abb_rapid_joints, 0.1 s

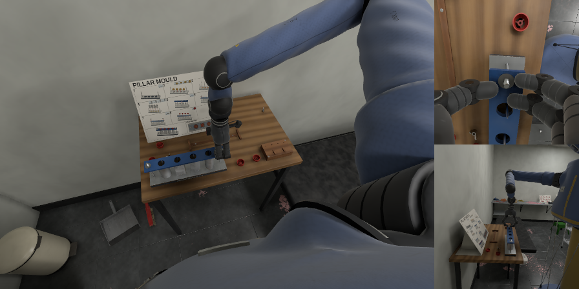R joints 100 45 -118 131 -69 -9 1, 545 -214 119, 1 1 -100, -99 14 -1, 16, tips 0 -23 159, 15 20 161, -15 12 159. Torso joints 825. Head -22 53. Camera 125 -35 782, 55 -22 -81, -38 -92 0
MoveAbsJ [99.7,44.8,-118.3,131.3,-68.8,-9.4,1.3], vmax, fine, tool0;
g_MoveTo 16.4;
Set_thumb [0.0,-23.0,159.2];
Set_index [15.2,19.9,161.0];
Set_middle [-15.2,11.9,159.0];
Set_torso [825.2];
Set_head [-22.4,53.4];

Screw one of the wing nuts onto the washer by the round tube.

MoveAbsJ [100.9,44.7,-118.8,131.6,-68.6,-8.7,1.7], vmax, fine, tool0;
g_MoveTo 28.3;
Set_thumb [0.0,-26.0,159.2];
Set_index [15.2,25.3,161.0];
Set_middle [-15.2,23.7,160.0];
Set_torso [826.7];
